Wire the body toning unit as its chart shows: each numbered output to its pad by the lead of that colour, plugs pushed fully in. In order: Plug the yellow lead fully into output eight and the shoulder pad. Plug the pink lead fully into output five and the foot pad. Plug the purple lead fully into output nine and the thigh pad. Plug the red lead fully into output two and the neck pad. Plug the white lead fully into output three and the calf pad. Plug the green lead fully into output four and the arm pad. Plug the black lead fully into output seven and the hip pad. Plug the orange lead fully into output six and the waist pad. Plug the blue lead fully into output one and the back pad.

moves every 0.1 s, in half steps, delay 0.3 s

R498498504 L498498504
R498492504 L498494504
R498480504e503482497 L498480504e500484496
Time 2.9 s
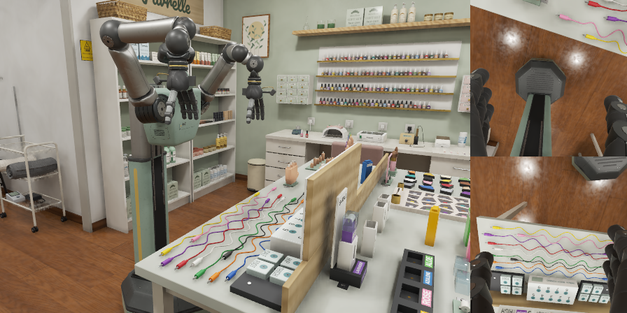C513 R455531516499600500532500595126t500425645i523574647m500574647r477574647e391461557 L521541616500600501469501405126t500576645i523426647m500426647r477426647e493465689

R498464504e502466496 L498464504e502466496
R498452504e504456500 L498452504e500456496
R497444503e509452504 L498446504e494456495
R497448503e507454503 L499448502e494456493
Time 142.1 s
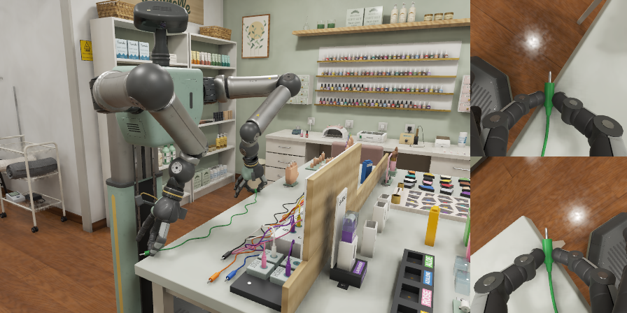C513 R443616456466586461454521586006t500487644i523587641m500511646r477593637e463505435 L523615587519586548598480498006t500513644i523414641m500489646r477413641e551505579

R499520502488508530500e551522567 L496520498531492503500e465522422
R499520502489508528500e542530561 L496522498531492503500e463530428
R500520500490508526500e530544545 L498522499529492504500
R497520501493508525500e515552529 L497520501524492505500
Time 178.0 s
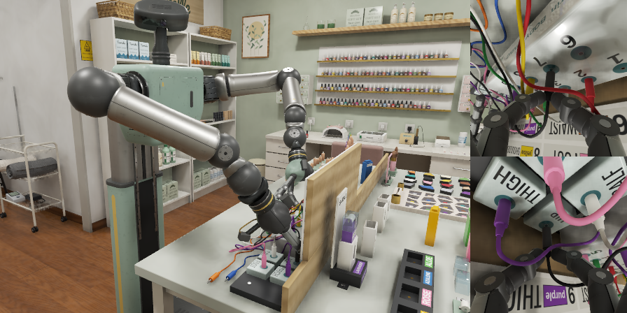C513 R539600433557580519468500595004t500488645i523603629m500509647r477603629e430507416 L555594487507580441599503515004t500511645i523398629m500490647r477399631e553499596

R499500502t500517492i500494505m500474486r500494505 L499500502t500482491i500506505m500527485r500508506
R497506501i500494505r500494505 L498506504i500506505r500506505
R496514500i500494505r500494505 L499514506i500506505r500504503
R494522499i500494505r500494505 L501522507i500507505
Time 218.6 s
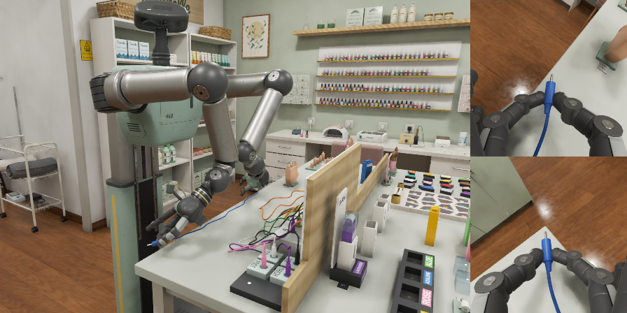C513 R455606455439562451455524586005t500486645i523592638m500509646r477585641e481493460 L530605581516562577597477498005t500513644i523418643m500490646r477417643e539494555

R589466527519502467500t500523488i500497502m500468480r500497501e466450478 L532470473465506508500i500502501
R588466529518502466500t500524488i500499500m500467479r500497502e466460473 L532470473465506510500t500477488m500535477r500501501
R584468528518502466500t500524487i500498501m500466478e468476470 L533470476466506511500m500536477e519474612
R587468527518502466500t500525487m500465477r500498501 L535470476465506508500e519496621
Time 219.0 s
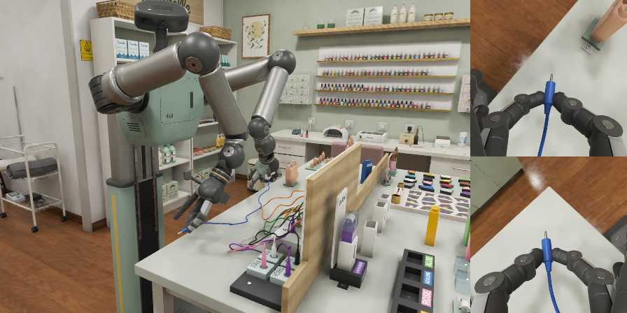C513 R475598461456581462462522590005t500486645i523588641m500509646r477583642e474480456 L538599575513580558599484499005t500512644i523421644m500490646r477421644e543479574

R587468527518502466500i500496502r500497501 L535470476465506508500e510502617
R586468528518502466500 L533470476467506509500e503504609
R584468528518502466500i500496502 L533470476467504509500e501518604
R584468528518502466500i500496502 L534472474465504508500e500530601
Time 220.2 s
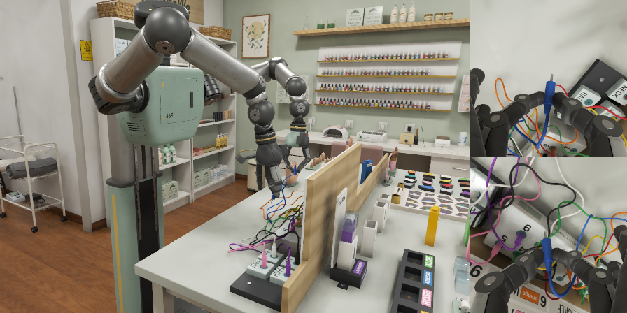C513 R535579480526597500479506598005t500487645i523578645m500509646r477578645e461475443 L561583555495598483599503490005t500512644i523422645m500490646r477422645e544489635

R596496531514502474500 L558498450465506508500
R591508531513500477500e537542519 L556510449468506507500
R581522526511500481500e538546522 L549528454473504507500
R553540518508500486500e532548517 L534542469480502504500
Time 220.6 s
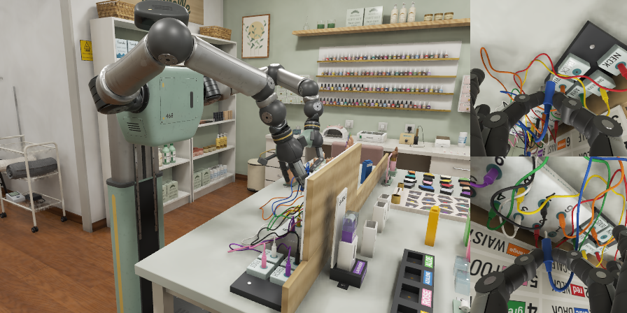C513 R557575487546588510480499598005t500487645i523578645m500509646r477577645e466483443 L573580546487590459599508485005t500512644i523422645m500490646r477422645e545495637

R523558508e523550508 L513554486488500501500
R502562501 L497558497496500500500
R494554499 L494550499
R496538500 L496536500
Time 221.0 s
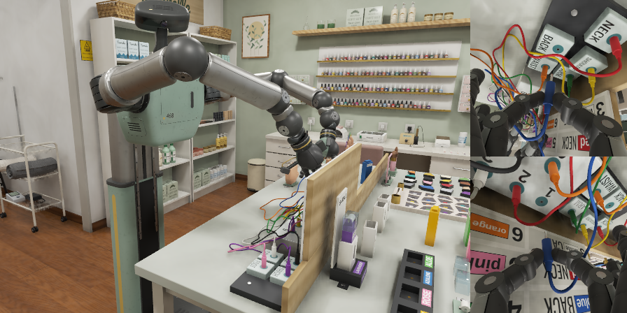C513 R573582492556581516480494598005t500487645i523578645m500509646r477577646e472492446 L583588537481581445598509480005t500512644i523422645m500490646r477422645e548502632

R496518500
hold
hold
L496498498
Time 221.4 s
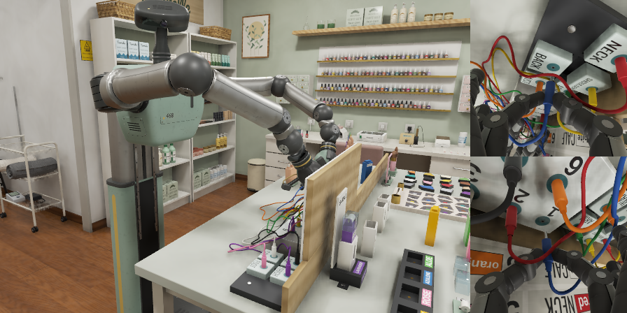C513 R573592492556581516480494598005t500487645i523578645m500509646r477577646e473498447 L582597537481581444598509480005t500512644i523422645m500490646r477422645e549506631

hold
hold
R496498498 L496498498
hold
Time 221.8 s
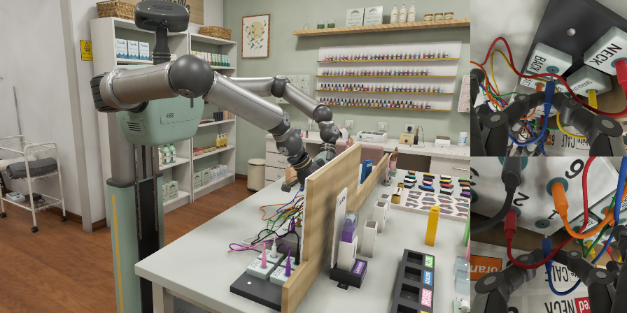C513 R573592492556581516480495598005t500487645i523578645m500509646r477577646e473498446 L582597537481581444598509480005t500512644i523422645m500490646r477422645e549506631

L496498498
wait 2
R497506497499502497500 L496506494
R500516496497502497500 L494514489
R502516496 L494514489
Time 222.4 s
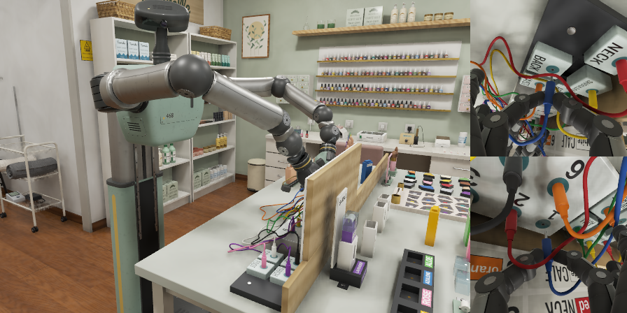C513 R573592492556581516480494598005t500487645i523578645m500509646r477577646e473498446 L582598537481581444598509480005t500512644i523422645m500490646r477422645e549506630

R504510500 L496510489
R504508500 L495508491
R504508502 L494506493
L495502496
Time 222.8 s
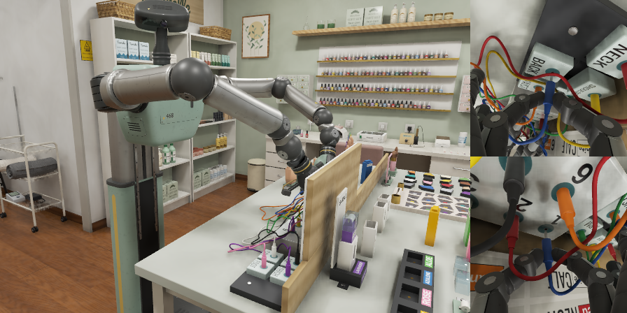C513 R574596492558580515481496598005t500487645i523578645m500509646r477577646e474500447 L582601535481581444598509480005t500512644i523422645m500490646r477422645e550507628

R498502499 L497500497
R496504498 L498504499
R496508498 L497508501
R495510496 L497510503
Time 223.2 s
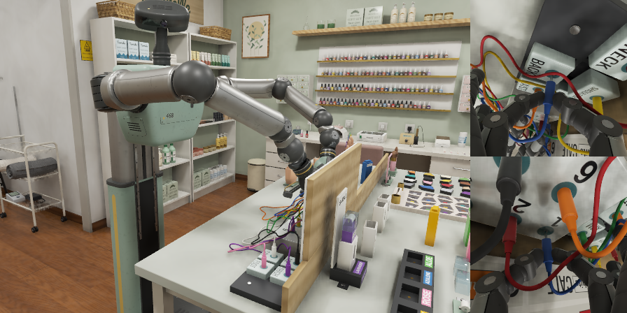C513 R574597492558580515481496598005t500487645i523578645m500509646r477577646e475501448 L581602534481581444598509480005t500512644i523422645m500490646r477422645e550508627

R495512496 L498512504
L497512503500500500500
L497508501
hold
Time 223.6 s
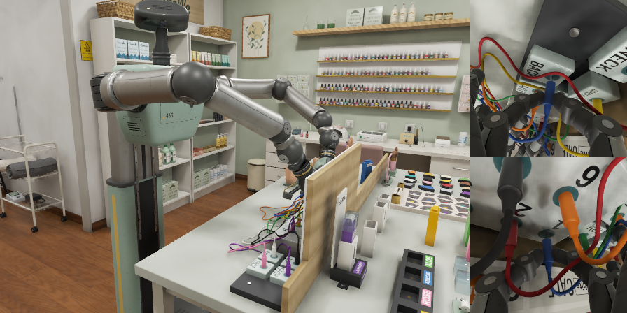C513 R574598492558580515481496598005t500487645i523578645m500510646r477577646e475503447 L582603534481581444598509480005t500512644i523422645m500490646r477422645e550509627

hold
Rt500525486m500466478r500501499 Lm500535478
R498502499t500519491i500506497m500474485r500507496 L498502499t500483492i500494497m500527485r500494497
R498494499t500506497i500516491m500491496r500516491 L498496499t500495498i500484491m500510495r500485491
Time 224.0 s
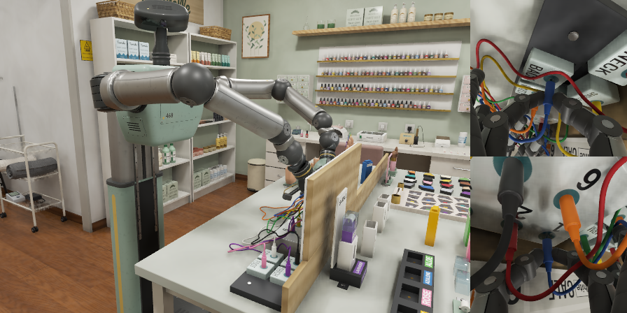C513 R574598492558580515481496598005t500487645i523578645m500510646r477577645e475503447 L582603534481580443598508480005t500512644i523422645m500490646r477422645e550509627

R498486499t500497500i500517490m500504500r500517490 L498488499t500504501i500482489m500497500r500481489
R498476499t500496500i500513491m500506500r500514491 L496480498t500505501i500483489m500495500r500484489
R496472498t500496500i500512491m500505500r500512491 L496476500t500505501i500488491m500495500r500488491
R494482499m500504500e502488505 L496482500t500504501i500492494e502488495
Rt500499500i500507495m500501500r500506495 Lt500502500m500499500r500495495
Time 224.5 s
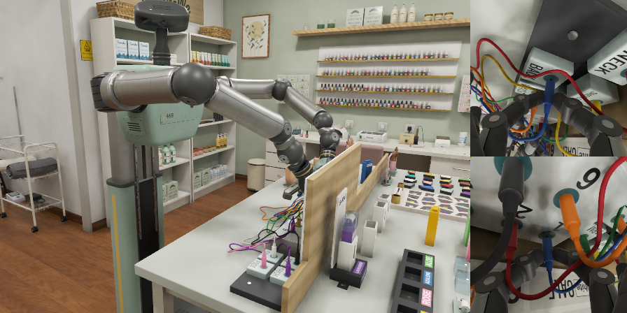C513 R574597492557581515481496598009t500485645i523592637m500512646r477592637e474501447 L582603534481581444598509480009t500514644i523407637m500487646r477406636e550508628

hold
Rt500501500 Lt500498500m500501500
R498498499t500505500m500496500 Lt500495500m500504500
Lm500504500
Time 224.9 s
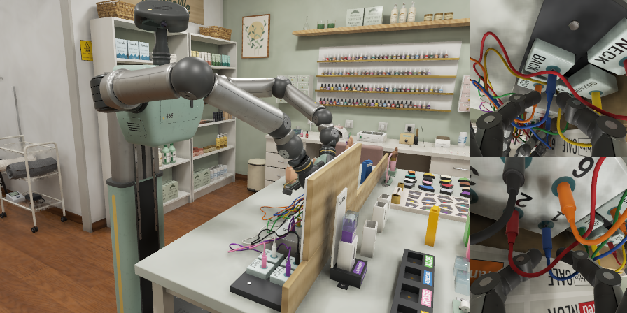C513 R574594491558580515481496598016t500483645i523602629m500516646r477601630e474499447 L582600534481581444598509480017t500518645i523397629m500484646r477401633e550507628

Rt500505500 Lt500495500m500504500
Rt500505500m500496500 Lt500495500m500504500
Rt500505500m500496500 Lt500495500m500504500
Rt500505500 Lt500495500m500504500
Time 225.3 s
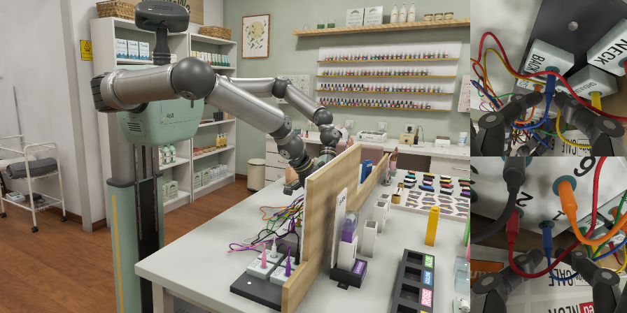C513 R574594491558580515481496598009t500486645i523603629m500513646r477602629e474499447 L582600534481580444598509480010t500514645i523397629m500487646r477402633e550507628

Rt500501500m500499500 Lt500497499m500504499
Rt500505497i500499501m500491496r500499502 Lt500492496i500503502m500513494r500498498
Rt500511494i500496504m500482491r500496504 Lt500486493i500506505m500522488r500501501
R496500500t500517491i500492506m500475486r500494505 Lt500483491i500506505m500526486r500504503
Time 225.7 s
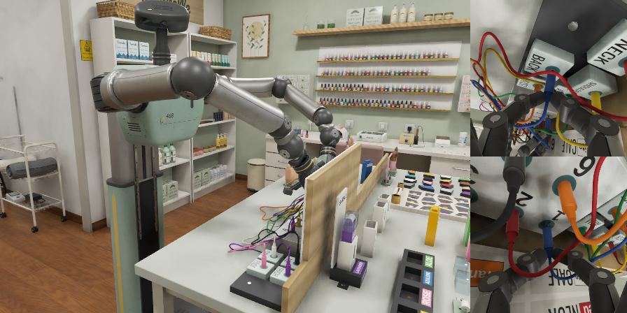C513 R574594491558580515481496598003t500490645i523603629m500511647r477602629e474499447 L582600534481580444598509480004t500511645i523397629m500489647r477402633e550506628

R496506500t500516492i500492506m500476487r500493506 L497504501i500506505r500505504
R495514498i500494505m500477488r500492506 L497512503i500506505r500505504
R493520497i500493505r500494504 L496520505i500507505r500505504
R493526497 L497526503i500507505
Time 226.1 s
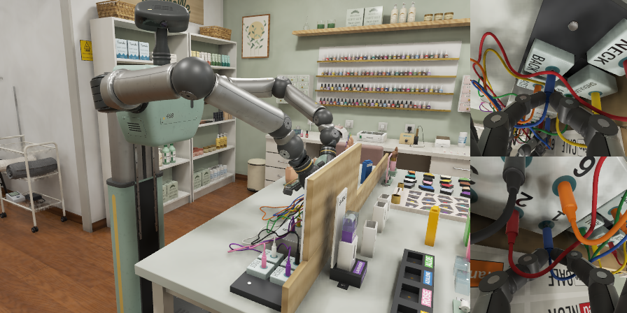C513 R574595492558580515481496598000t500491644i523597634m500509645r477597634e474499447 L582600534481580444598509480001t500509644i523402633m500491646r477405636e550507628

R494530495i500493504r500495503 L496530505
R494532493t500511495i500494504m500481491r500494503 L497534507i500506504
R494532493t500506497i500495503m500486494r500495503 L495532506
Rt500501500i500497501m500493498r500498501
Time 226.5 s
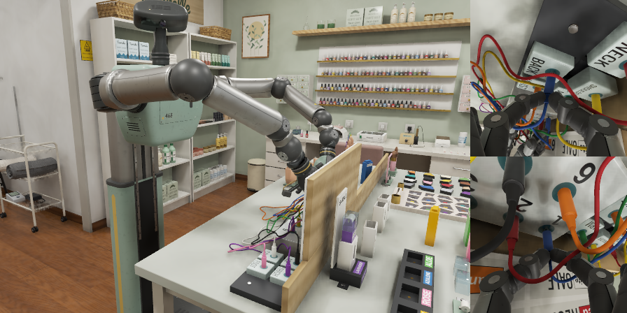C513 R573596492559580515481496598000t500494643i523590639m500508645r477590639e474501447 L582601534482580443598507480000t500508644i523410639m500490646r477411640e550508627

R499524497t500500501i500502498m500494498r500502499
Ri500506496r500505497
Ri500507496r500506496
L493530506
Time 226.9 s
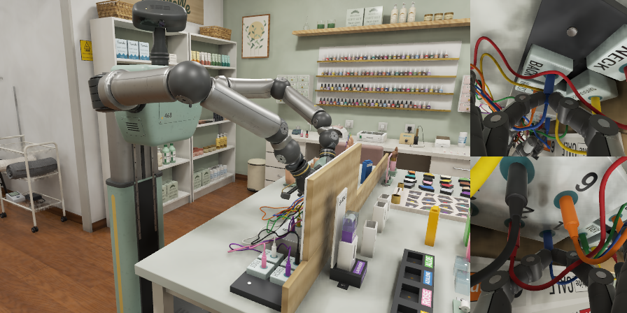C513 R573597491559579515481496598000t500495642i523584642m500509645r477585642e474502446 L582602534482580442598507480001t500508644i523415642m500490646r477412641e550509627

Ri500504498r500504497 L493534506
L495536506
L498536510
Ri500502498r500502499 L494536513
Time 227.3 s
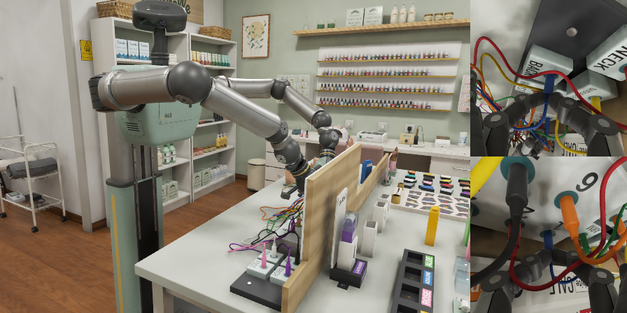C513 R573597491559579515481496598000t500495642i523591638m500509645r477591638e474502447 L582602534482580442598507480000t500508643i523415642m500490646r477412641e550509627

L492536514
hold
Ri500500499 L493536510
hold
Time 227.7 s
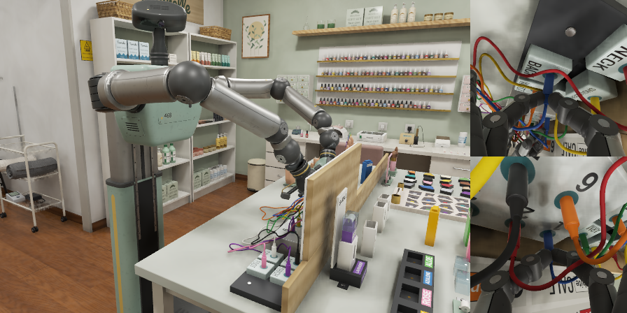C513 R573597491559579515481496598000t500495642i523593637m500509645r477594636e474502447 L582602534482579442598507480001t500508643i523415642m500490646r477412641e550509627

hold
R498516499 L494528508t500486494i500499499m500525488
R496506498t500496501i500502499m500497499r500502498 L495520506t500491496i500495497m500518492r500496497
R492494498499500502500t500490502i500506496m500504501r500506495 L497514503t500502500i500491494m500504498r500493495
R485484495t500486502i500508495m500508501r500508493 L497506503t500510502i500490493m500494501r500487490
